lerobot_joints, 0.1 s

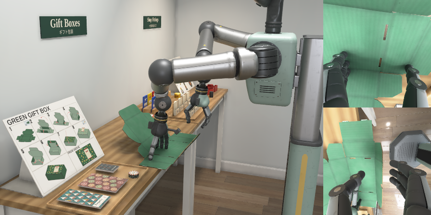R joints 106 24 -117 133 -67 -9 14, 374 -103 899, 11 0 -99, -99 -1 -11, 58, tips 0 -38 145, 23 38 147, 0 37 147, -23 37 146. L joints 84 23 -108 97 -67 -14 73, 510 87 798, 12 -2 -99, 0 100 -2, 126, tips 0 77 144, 23 -76 146, 0 -74 147, -23 -74 146. Torso joints 734. Base. Camera -15 1545 1408, 32 -91 -25, -94 -33 2
{"right_j1.pos": 105.9, "right_j2.pos": 24.1, "right_j3.pos": -116.7, "right_j4.pos": 133.1, "right_j5.pos": -67.5, "right_j6.pos": -8.9, "right_j7.pos": 14.4, "right_grip.pos": 46, "right_thumb_x.pos": 0.0, "right_thumb_y.pos": -38.4, "right_thumb_z.pos": 144.8, "right_index_x.pos": 23.0, "right_index_y.pos": 37.6, "right_index_z.pos": 146.9, "right_middle_x.pos": 0.0, "right_middle_y.pos": 37.4, "right_middle_z.pos": 146.7, "right_ring_x.pos": -23.0, "right_ring_y.pos": 37.2, "right_ring_z.pos": 146.4, "left_j1.pos": 83.9, "left_j2.pos": 23.5, "left_j3.pos": -108.0, "left_j4.pos": 97.3, "left_j5.pos": -67.3, "left_j6.pos": -14.3, "left_j7.pos": 73.0, "left_grip.pos": 100, "left_thumb_x.pos": 0.0, "left_thumb_y.pos": 76.7, "left_thumb_z.pos": 144.0, "left_index_x.pos": 23.0, "left_index_y.pos": -75.5, "left_index_z.pos": 145.5, "left_middle_x.pos": 0.0, "left_middle_y.pos": -73.8, "left_middle_z.pos": 146.6, "left_ring_x.pos": -23.0, "left_ring_y.pos": -73.8, "left_ring_z.pos": 146.0, "t1.pos": 734.3, "forward.pos": 0.0, "left.pos": 0.0, "turn_left.pos": 0.0}

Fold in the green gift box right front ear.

{"right_j1.pos": 103.9, "right_j2.pos": 28.2, "right_j3.pos": -119.9, "right_j4.pos": 139.1, "right_j5.pos": -67.3, "right_j6.pos": -14.6, "right_j7.pos": 12.7, "right_grip.pos": 52, "right_thumb_x.pos": 0.0, "right_thumb_y.pos": -42.4, "right_thumb_z.pos": 144.6, "right_index_x.pos": 23.0, "right_index_y.pos": 40.5, "right_index_z.pos": 146.9, "right_middle_x.pos": 0.0, "right_middle_y.pos": 40.9, "right_middle_z.pos": 146.7, "right_ring_x.pos": -23.0, "right_ring_y.pos": 40.8, "right_ring_z.pos": 146.4, "left_j1.pos": 83.0, "left_j2.pos": 23.7, "left_j3.pos": -108.6, "left_j4.pos": 96.9, "left_j5.pos": -65.8, "left_j6.pos": -15.0, "left_j7.pos": 71.7, "left_grip.pos": 93, "left_thumb_x.pos": 0.0, "left_thumb_y.pos": 68.0, "left_thumb_z.pos": 146.9, "left_index_x.pos": 23.0, "left_index_y.pos": -68.5, "left_index_z.pos": 148.3, "left_middle_x.pos": 0.0, "left_middle_y.pos": -73.7, "left_middle_z.pos": 146.7, "left_ring_x.pos": -23.0, "left_ring_y.pos": -73.3, "left_ring_z.pos": 145.9, "t1.pos": 733.9, "forward.pos": -0.1, "left.pos": -0.1, "turn_left.pos": 0.0}
